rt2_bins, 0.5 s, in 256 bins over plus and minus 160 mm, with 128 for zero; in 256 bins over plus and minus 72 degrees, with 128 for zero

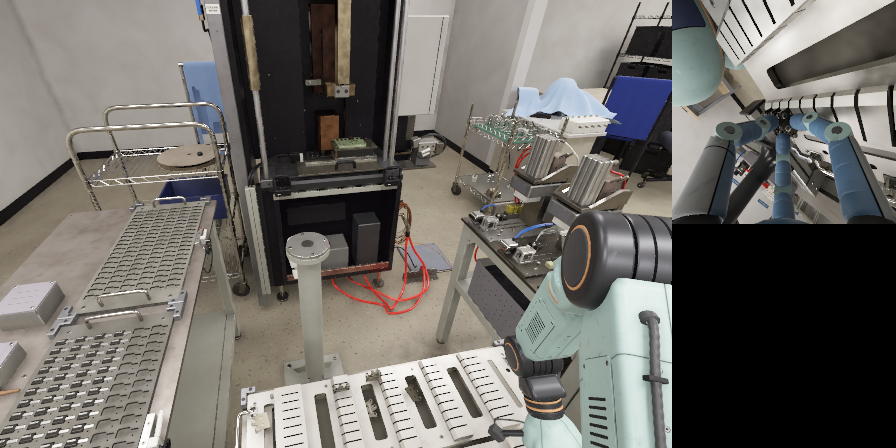R 185 -239 839, -68 -2 -73, 40 -85 -35, 17, tips 0 -16 147, 15 8 147, -15 7 147. Base. Camera 60 193 1550, 82 -16 -54, -19 -98 0

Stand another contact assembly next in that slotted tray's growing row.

0 154 144 160 127 128 127 223 128 128 128 125 127 127 129 129 127 128 128 128
